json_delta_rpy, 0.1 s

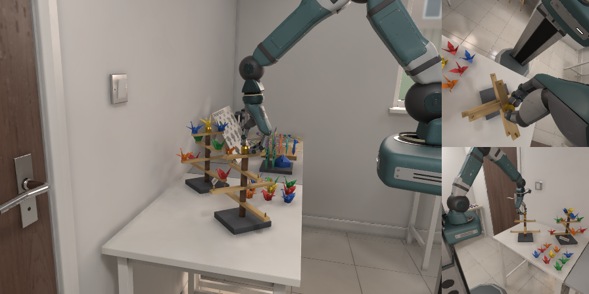R 532 53 267, 52 -4 -86, -86 2 -52, 16, tips 15 31 124, 24 61 125, 7 64 125. Base. Camera 109 1005 506, 47 -85 -23, -87 -49 3

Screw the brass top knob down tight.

{"arm": {"position": {"x": 0.8, "y": 1.9, "z": -0.9}, "rotation": {"roll": -0.7, "pitch": -0.7, "yaw": -9.5}, "grip": 0.02}}
